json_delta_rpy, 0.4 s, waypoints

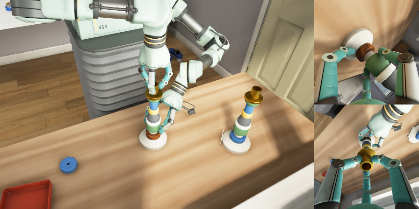R 474 2 268, 0 0 -100, 92 40 0, 26, tips 0 -21 147, 19 10 147, -18 11 146. L 467 21 62, 27 -69 -67, 93 1 37, 65, tips 0 40 147, 35 -20 147, -35 -20 147. Camera 991 -264 724, -65 35 -68, 46 89 2

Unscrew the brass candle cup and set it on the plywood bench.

{"right": {"position": {"x": 0.9, "y": -0.2, "z": -0.2}, "rotation": {"roll": 0.5, "pitch": 0.1, "yaw": -45.3}, "grip": 0.25, "thumb": {"thumb_x": 0.0, "thumb_y": -4.0, "thumb_z": 0.1}, "index": {"index_x": 3.9, "index_y": 2.0, "index_z": 0.0}, "middle": {"middle_x": -3.7, "middle_y": 2.5, "middle_z": 0.1}}, "left": {"position": {"x": -0.5, "y": -0.2, "z": -8.5}, "rotation": {"roll": -0.2, "pitch": 0.3, "yaw": 0.0}, "grip": 0.60, "thumb": {"thumb_x": 0.0, "thumb_y": 0.1, "thumb_z": 0.1}, "index": {"index_x": 26.4, "index_y": -12.9, "index_z": 0.6}, "middle": {"middle_x": 0.1, "middle_y": 0.1, "middle_z": 0.1}}}
